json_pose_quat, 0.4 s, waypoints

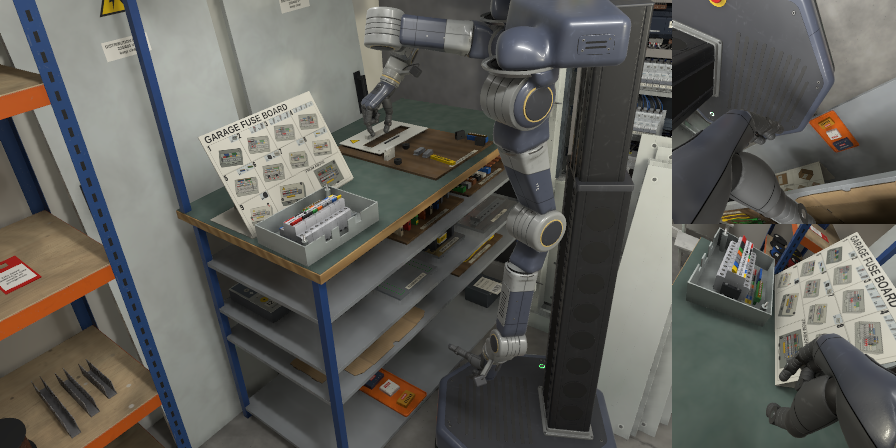R 429 -327 1016, -3 5 -100, 79 62 0, 17, tips 15 25 124, 15 69 125, 6 43 74, -10 40 66, -22 39 60. L 171 92 513, 72 -58 -38, 49 6 87, 96, tips 15 12 123, 21 -106 124, 4 -106 125, -13 -107 122, -28 -104 102. Base. Camera 162 1231 1616, 23 -84 -50, -97 -21 -10
{"right": {"position": [0.429, -0.327, 1.016], "rotation": [0.024, -0.436, -0.900, -0.014], "gripper": 0.017, "thumb": [0.015, 0.025, 0.124], "index": [0.015, 0.069, 0.125], "middle": [0.006, 0.043, 0.074], "ring": [-0.010, 0.040, 0.066], "little": [-0.022, 0.039, 0.060]}, "left": {"position": [0.171, 0.092, 0.513], "rotation": [0.538, 0.671, 0.488, 0.149], "gripper": 0.096, "thumb": [0.015, 0.012, 0.123], "index": [0.021, -0.106, 0.124], "middle": [0.004, -0.106, 0.125], "ring": [-0.013, -0.107, 0.122], "little": [-0.028, -0.104, 0.102]}, "base": [0.000, 0.000, 0.000]}

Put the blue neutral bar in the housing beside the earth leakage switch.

{"right": {"position": [0.323, -0.426, 0.998], "rotation": [0.056, -0.365, -0.929, -0.020], "middle": [0.006, 0.044, 0.073], "little": [-0.021, 0.039, 0.059]}}
